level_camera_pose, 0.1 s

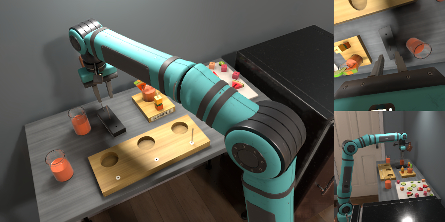R -241 602 695, 1 100 -1, -88 0 -48, 30. Base. Camera 1625, -3 70 71, 100 5 0
R440651424501600499412500452030 B500500500

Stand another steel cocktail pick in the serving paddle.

R439651424500600499412500452030
